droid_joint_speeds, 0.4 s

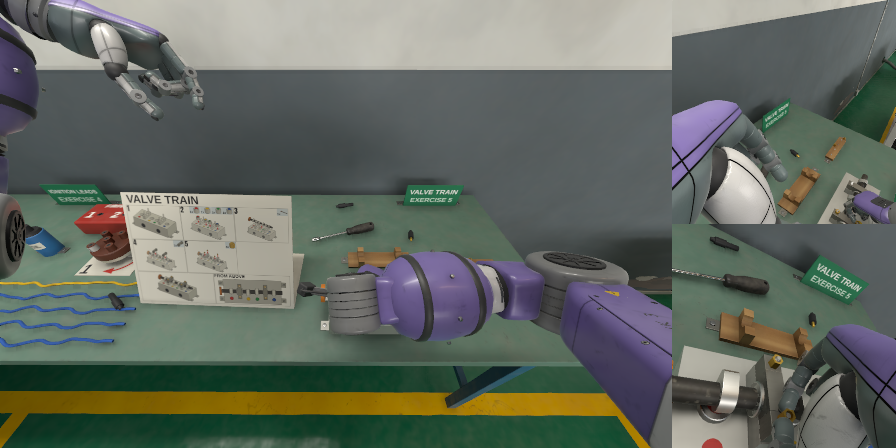R joints 74 28 -92 125 25 -113 117, 375 -62 109, 4 -2 -100, 89 -46 5, 0, tips 18 35 106, 20 56 108, 6 45 63, -11 43 56. L joints 90 41 -20 73 102 -111 13, 461 224 489, -40 -49 -77, -77 64 0, 25, tips 15 -19 125, 15 -75 125, 6 -43 74, -10 -40 66. Torso joints 514. Base. Head 0 42. Camera 116 0 576, 74 0 -67, 0 -100 0

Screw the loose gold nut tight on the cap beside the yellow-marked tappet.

[0.29, 0.50, -0.29, 0.27, -0.15, 1.11, -0.93, 0.93, -0.001, -0.016, 0.001, 0.000, 0.017, 0.000, 0.000, -0.001, 0.003, 0.000, 0.000, 0.003, 0.02, 0.00, 0.00, 0.01, 0.00, 0.00, 0.01, 0.74, 0.000, 0.000, 0.000, 0.000, 0.000, 0.000, 0.000, 0.000, 0.000, 0.000, 0.000, 0.000, -0.004, 0.000, 0.000, 0.000, 0.00, 0.00]
